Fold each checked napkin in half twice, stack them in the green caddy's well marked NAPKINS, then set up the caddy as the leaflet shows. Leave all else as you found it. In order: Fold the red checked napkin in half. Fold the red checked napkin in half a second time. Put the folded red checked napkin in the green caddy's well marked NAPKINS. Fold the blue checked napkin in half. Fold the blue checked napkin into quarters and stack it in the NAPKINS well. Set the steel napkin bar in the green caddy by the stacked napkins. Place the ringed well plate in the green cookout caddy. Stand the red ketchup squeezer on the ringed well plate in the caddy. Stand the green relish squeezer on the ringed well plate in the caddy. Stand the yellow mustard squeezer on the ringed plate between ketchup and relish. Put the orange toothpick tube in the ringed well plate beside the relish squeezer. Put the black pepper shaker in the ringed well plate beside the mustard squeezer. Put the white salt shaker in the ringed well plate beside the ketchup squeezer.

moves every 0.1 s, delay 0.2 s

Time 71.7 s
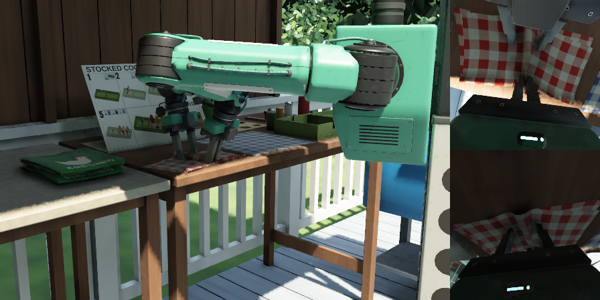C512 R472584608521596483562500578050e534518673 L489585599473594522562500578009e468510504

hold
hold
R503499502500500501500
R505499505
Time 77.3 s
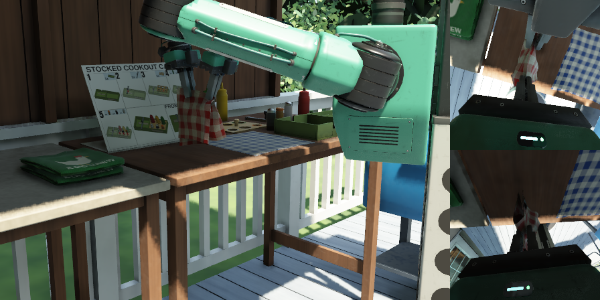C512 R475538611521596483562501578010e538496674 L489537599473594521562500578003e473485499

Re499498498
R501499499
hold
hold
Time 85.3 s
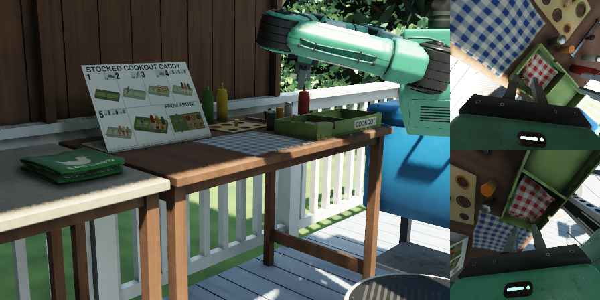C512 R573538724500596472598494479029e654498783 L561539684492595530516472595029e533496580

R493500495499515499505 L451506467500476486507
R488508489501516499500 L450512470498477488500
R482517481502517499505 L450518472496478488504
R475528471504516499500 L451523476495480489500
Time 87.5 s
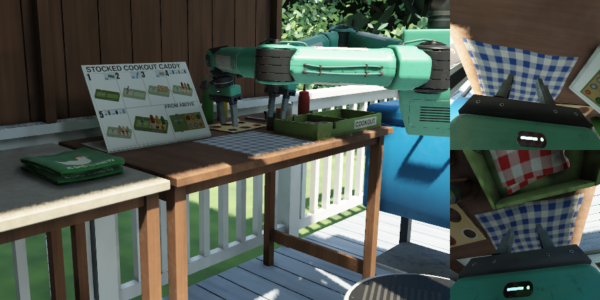C512 R546569695487598489565500424049e617499766 L503568659513598512435500576049e531514565

hold
R500505499 L500506499
R499513498 L499514499
R498525497 L498526498499499500500
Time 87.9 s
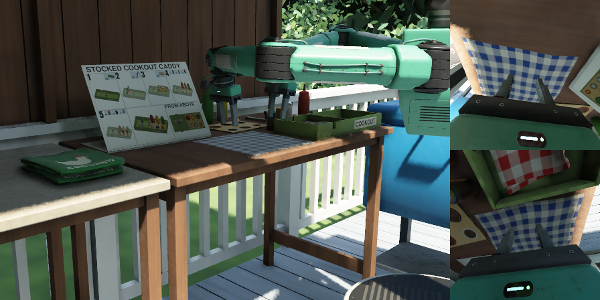C512 R546569695487598489565500424049e617499766 L503568659513598512435500576049e531514565

R497532496501499500500 L497533498499498500500
R497530496 L498530498
R498522497e493510496 L499523498500499501500
R500515498e496507498 L500515498
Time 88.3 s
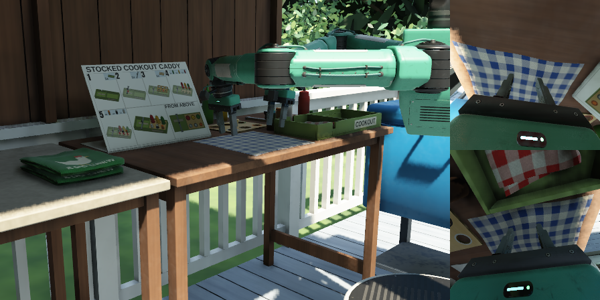C512 R544580693487599489566500424049e614505764 L502580658514598511434501575049e531520565

R501510499e497505498 L501511499
R501505500
hold
hold
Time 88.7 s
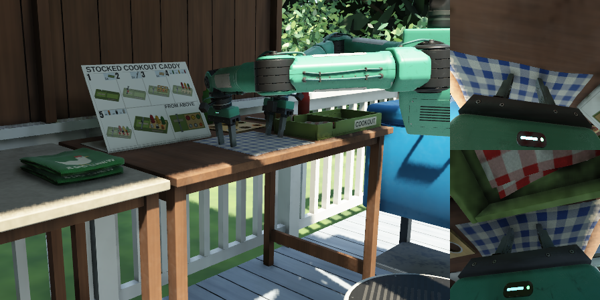C512 R544586693487599489566500424049e613507764 L502585658512599511433500574049e531522565

hold
hold
R500502500 L501503499
hold
L501502499
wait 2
R501503500500500500500
R501502500499500500500 L501502500500500500500
hold
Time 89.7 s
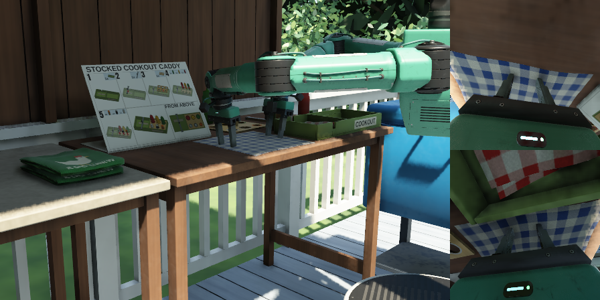C512 R544586693487599489566500425049e613507764 L502585658512599511433500575049e531522565

R500502500500500500500
hold
hold
R501503500
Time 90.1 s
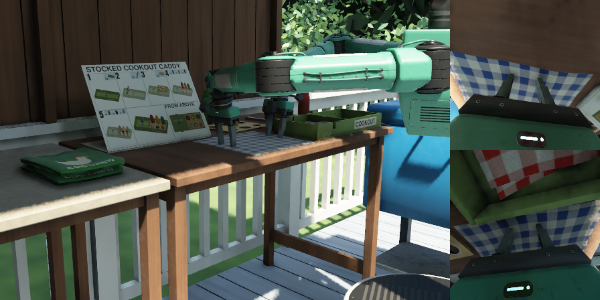C512 R544586693488599488566499425049e613508764 L502585658512599512433499574049e531522565

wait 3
R501503500500500500492 L501503499500500500492
hold
R501503500500500500492 L501503500500500500492
hold
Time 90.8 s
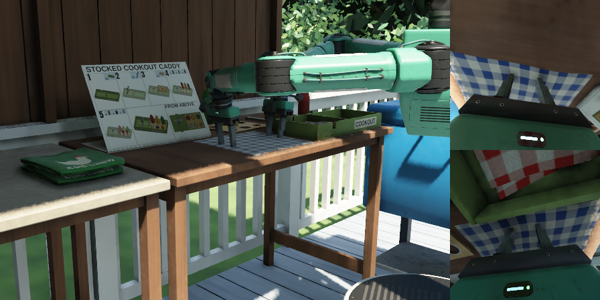C512 R544586693488598488566499425041e613508764 L502585658512599512433499574042e531522565

R501503500500500500492 L501502500500500499492
hold
R501503500500500500492 L501503499500500500492
hold
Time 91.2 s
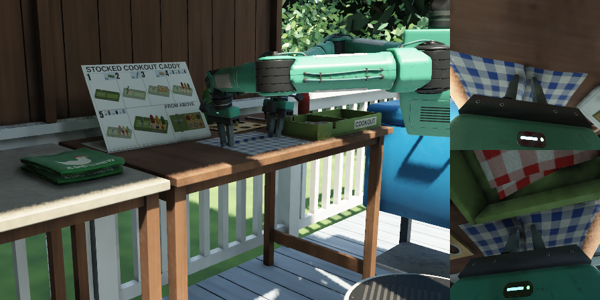C512 R544586693488598488566499425026e613508764 L502585658513599512433500574027e531522565

R501503500500500500492 L501503499500500500492
hold
R501503500500500499496 L501503500500500500495
hold
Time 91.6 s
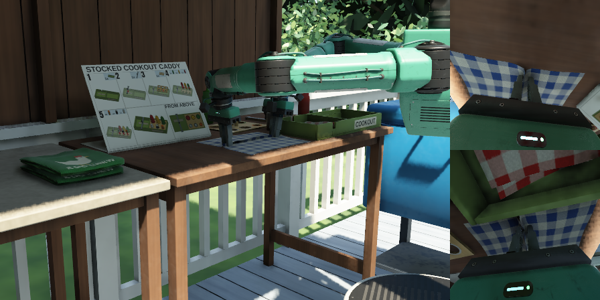C512 R544586693487598488566499425011e613508764 L502585658512599512433499574012e531522565

R501503500500500500497 L501503499500500500497
hold
hold
hold
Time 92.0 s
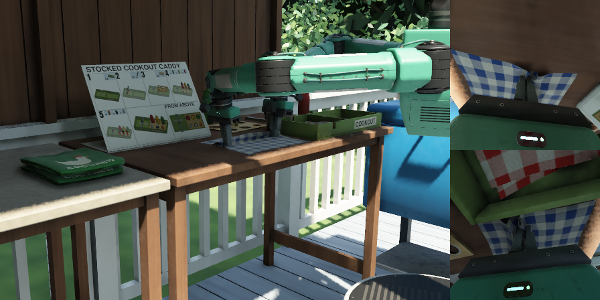C512 R544586693488598487566499425006e613508764 L502585658512599512433499574002e531522565

R501503500500500499497
hold
hold
hold
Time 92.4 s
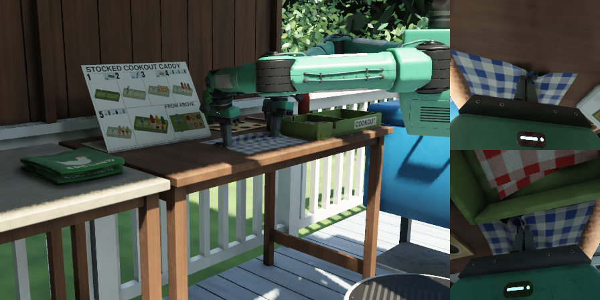C512 R544586693488598487566498425002e613508764 L502585658512599513433499574002e531522565

R501496501500500500497 L500495500
R500487502 L499486501
R497471504 L496468505
R494456507 L493453509
R489448514 L487444516
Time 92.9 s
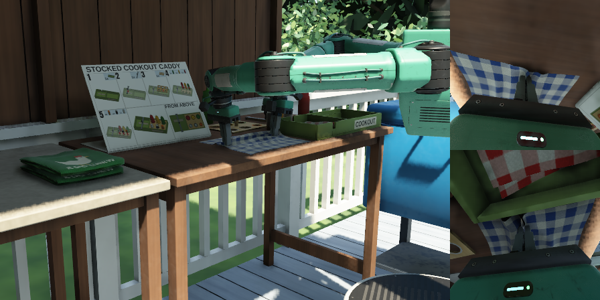C512 R543583694488598487566498425002e614505764 L501582658512599512433499574002e531520565

R483446520500501500500e505477499 L481444522
R480448523 L479447525
R480451523 L480452523
R485461518 L486463517
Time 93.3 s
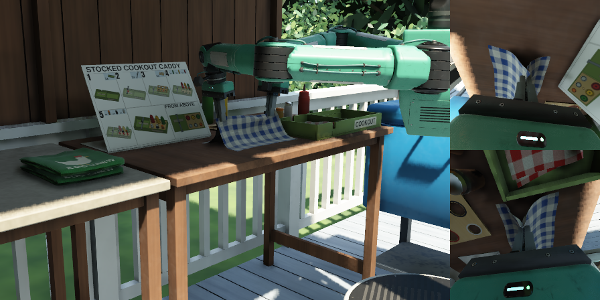C512 R538562700488598487566498424002e617496764 L494560666512598512433499574002e531509578

R490471512 L493476510
R498488502 L502495498
R505502494 L510511488500500500500
R513516485 L516523480
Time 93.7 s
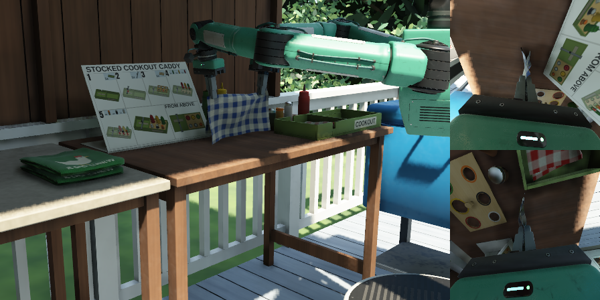C512 R532547707488598487566498424002e617492764 L489547672512599512433499574002e532504585

R518525479 L521529476
R521530476 L524531474
R522530475 L525531474e499513467
R523530475 L524530474
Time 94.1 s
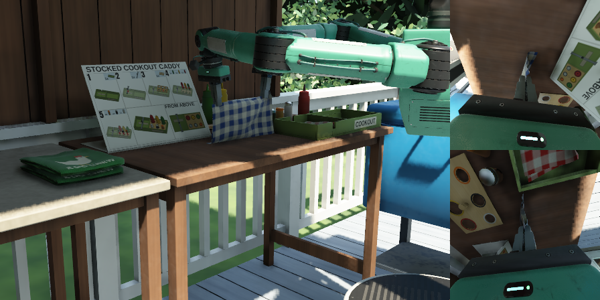C512 R537555701488598488565499424002e617495764 L496557664512599512433499574002e531510571

R523529475e494508497 L525530473
R523530475e493507496 L525530473
R523529475e491510495 L524529474
R522527476e490510494 L521525477
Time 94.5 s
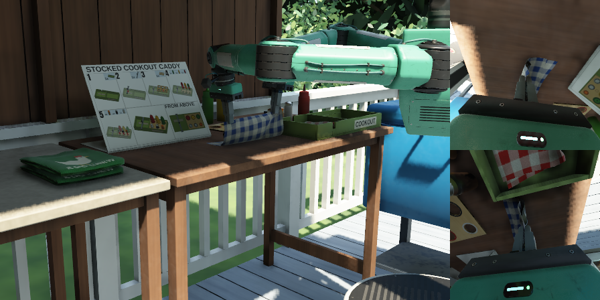C512 R546568690488599488565498424002e615498764 L506570653512599512433499574002e532515556

R521525478e491511495 L519521480
R518520481 L517516483
R516515483 L515511485
R513510486 L511506489
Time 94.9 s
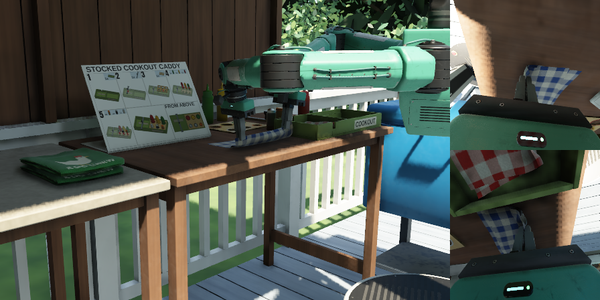C512 R555579681488599488565498424002e611502762 L514580644512599512433499574002e534519546

R511507489 L507503493500500500510
R507504494 L503500497500500500508
R504501496500500500510 L502498499500500500505
R503499498 L502497499
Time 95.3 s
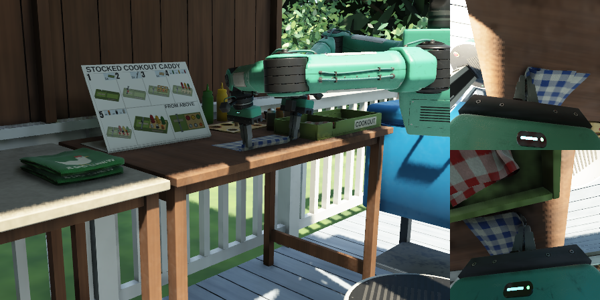C512 R559583675488599488565498424002e609504760 L518583639512598512433499574012e535520542

R503497498500499500510 L504497497500500500504
R503496497 L507497493
R505496495 L511496489
R508497491 L513492487
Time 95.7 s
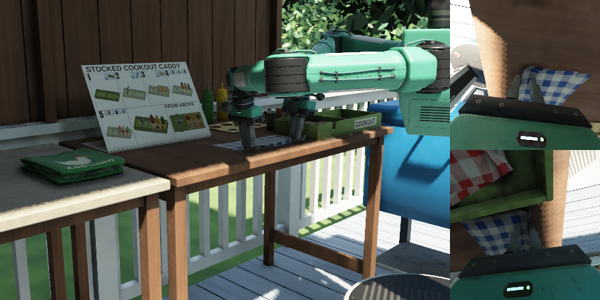C512 R560583674488599488566498425018e609503760 L519582639512598512433499574021e536520541

R511497488500500501506 L512486488500501500507
R512491488 L508476493502509502500
R510483491500499500504 L506468497504518505500
R504475497500493500500e503486499 L505469501507528507500
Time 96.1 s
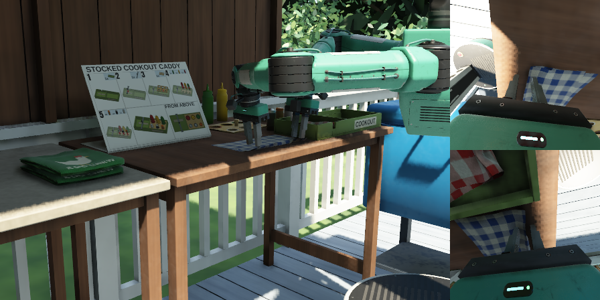C512 R564582670488599488566499425024e607502758 L523578633512598512434499575028e538518535

R498472502500486500500 L504476502508535509500
R491475507500478501500e505494503 L502482503508536510500e503496494
R488482511499471501500e508502508 L502486504507534511500e502496495
R485486514499467502500 L503489505506530510500e502498496
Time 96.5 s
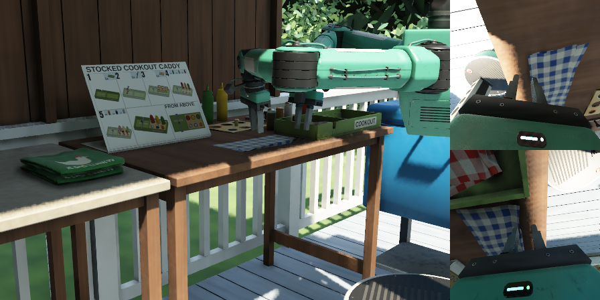C512 R564572669489598486576499435028e609497759 L524567634507598518472485595028e539515531

R484486515499464503500 L503491504504527509503
R482485514498463504500 L503490505504523509500
R480488513498462503504 L504492505503520508500
R477491511498463503500e493510497 L504495507502519508500
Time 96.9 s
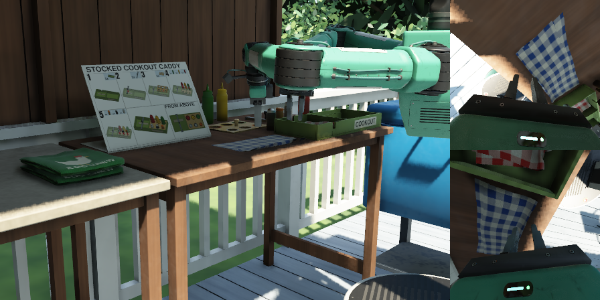C512 R557566675494598480597502477028e613500762 L525563635503597524516476596031e540514530

R472493507498464502508 L505497510501519509508
R463500500499465500500 L511502522500521513500
R455507494500468498508 L518508534498521516509
R453510490500473496500 L521511542497521517500
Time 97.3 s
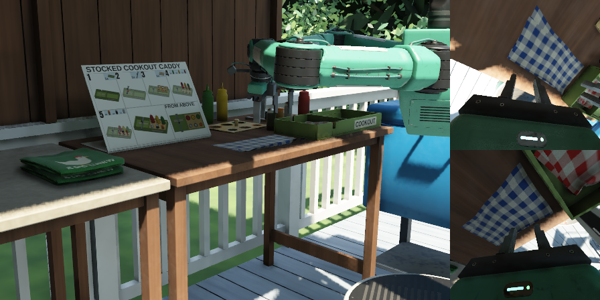C512 R546562679502597476596505529040e607505758 L527561639497596526545478587039e539514533

R458511489500478495500 L521512542496519517503
R470508491500485497500 L518509533497514513500
R482505494501491498500 L512505521498508508500
R492501497501496500500 L506501510499504504500
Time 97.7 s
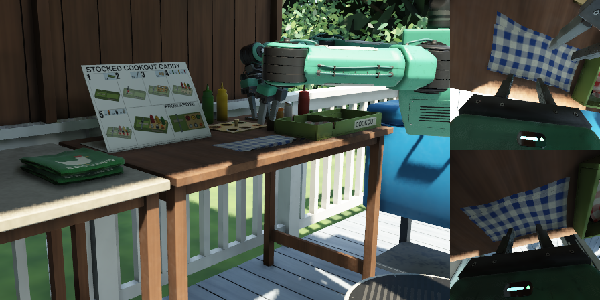C512 R527567675517596478579500562048e593510741 L535566655482595525571495570051e533513550

R498500498500499501503
R501499500500500501500
hold
hold
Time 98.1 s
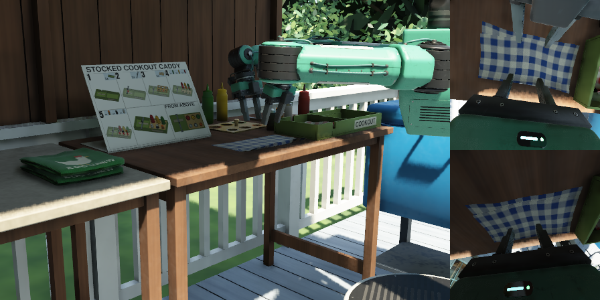C512 R524568674519596479575500566051e591511738 L537567659478594525575500566051e532513554

hold
R499505504502500502500 L503505500
R497513508505500504500 L505513500499500500500
R494524515508500507500 L508526500
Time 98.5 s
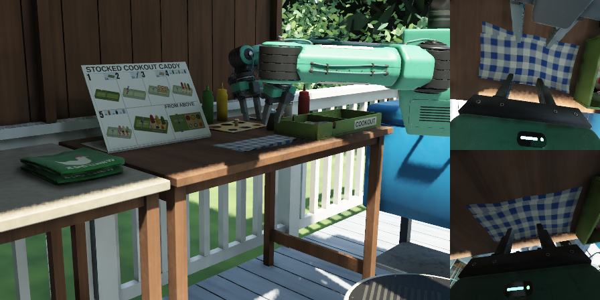C512 R524568675518596480575500566051e591511738 L537568659478594525575500566051e532514554

R491532519511501510500 L510533501499501499500
R492530518510501509500 L510531500e499513505
R495522512507500507500e500503500 L507523500499500499500e500509506
R498515506e499503499 L504515500
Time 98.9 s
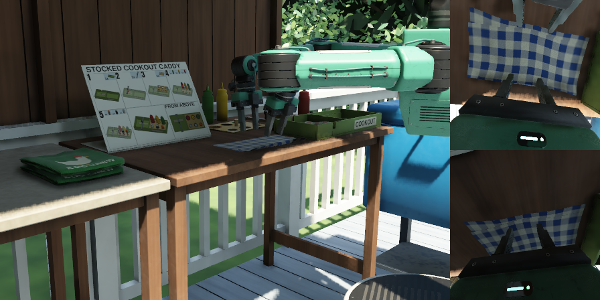C512 R520580681507600493576499565051e591513739 L540580659479595524575500566051e532519555

R500510502e498504498 L502510500
L501506500
hold
R501499500
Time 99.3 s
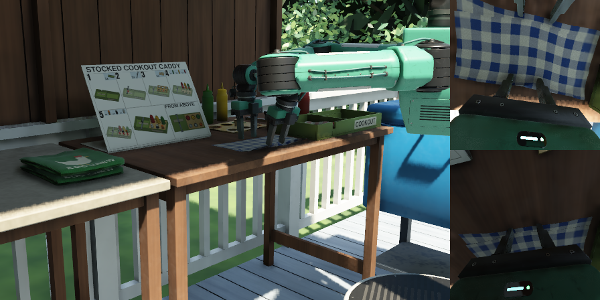C512 R520585683504600496576500565051e591514739 L541585659480595523575500566051e532521556

hold
L501500500
R501501500 L501501500
R501503500
R501504500
R501504500 L500502501
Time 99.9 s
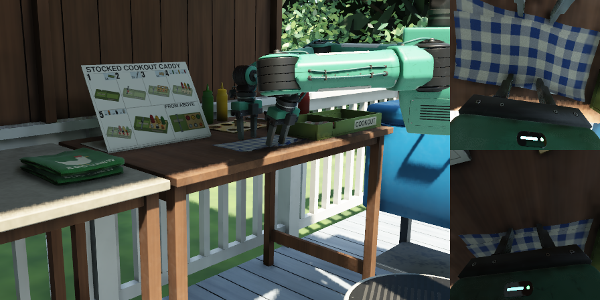C512 R520586683504600496576500565051e591514739 L541585659479595523575500566051e532521556

R501503500501500500497
R501503500501500500490
R501503500500500500505 L501502500
R502503500500500499509
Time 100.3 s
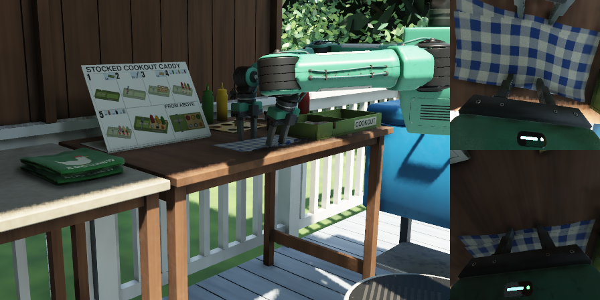C512 R519586682503600496576500565041e591514739 L541585659479595523575500566051e532521556

hold
hold
R502503501500500500500
hold
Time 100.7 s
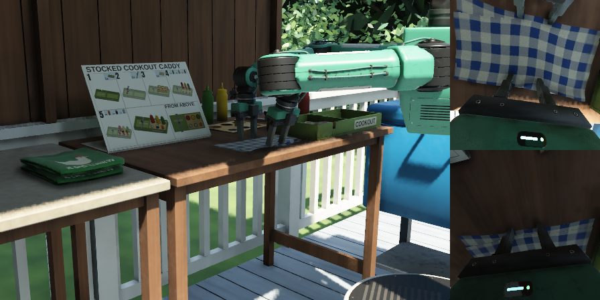C512 R519586682503600496576500565050e591515739 L541585659479595523575500566051e532521556

hold
hold
R501503500500500499492 L501502500500500500492
hold
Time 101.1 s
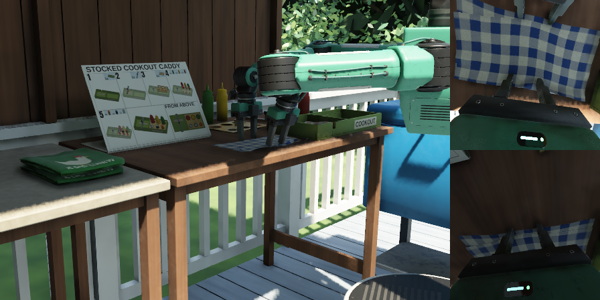C512 R519586682503600496576500565050e591515739 L541585659479595523575500566051e532521556

R502503501501500500492
R502503501501500500492 L500502500500500500492
R502503501500500500492
R502503500500500499492 L500502500499500500492
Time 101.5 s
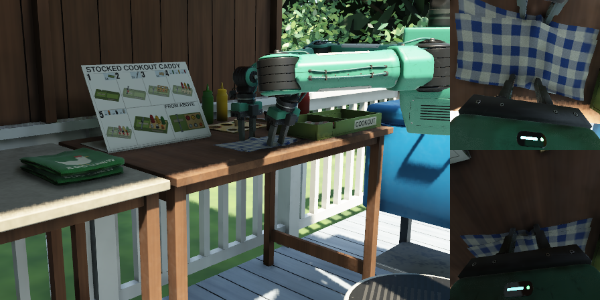C512 R519586682503600496576500565034e591514739 L541585659479595524575500566035e532521556

R502503501500500499492
R501503500500500500492 L500501499499500500492
hold
R501503500501500500492 L500502500500500500492
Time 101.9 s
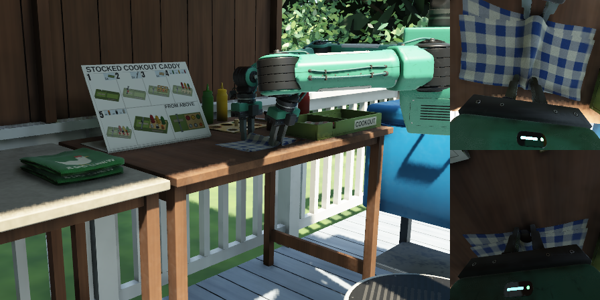C512 R519586682503600496576500565019e591515739 L541585659480595523576500566019e532521557

hold
R501503500500500499496 L500501499500500500495
hold
R502503501500500500497 L501501500500500500497
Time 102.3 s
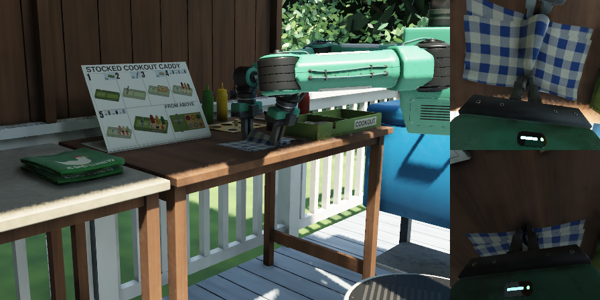C512 R519586682503600496576500565005e591515739 L541585660480595523576500565005e532521556

hold
hold
hold
R501503500500500500497
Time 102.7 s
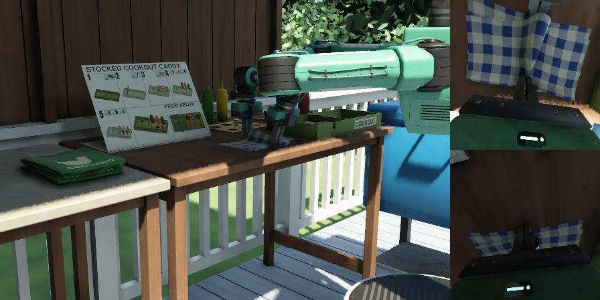C512 R519586682503600496576500565002e591515739 L541585660480595524576500566004e532521556

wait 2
R501496501 L501495500
R502488501 L501487500
R501475500 L501475500
R501465500 L501465500
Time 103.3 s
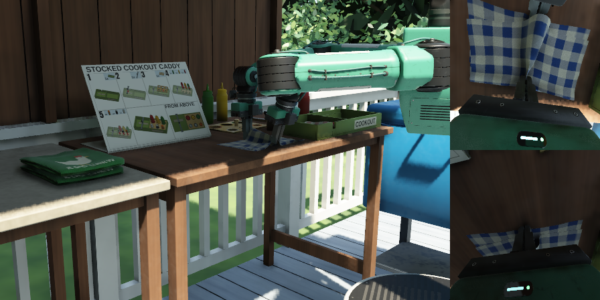C512 R519585683503600496576500565002e591514739 L541583660480595523576500566003e532520556

R501468500 L502468500
R501478500 L502478500
R501490500 L501490500
L500496500
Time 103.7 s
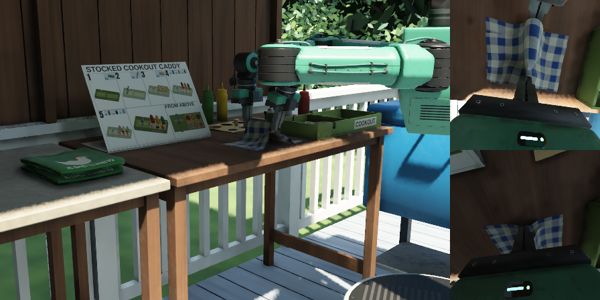C512 R520573682503600496576500565002e592508740 L541571660480595523576500565003e532514556

hold
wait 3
R501492500 L501493500
R501483500 L501483500
R501468500 L502469500
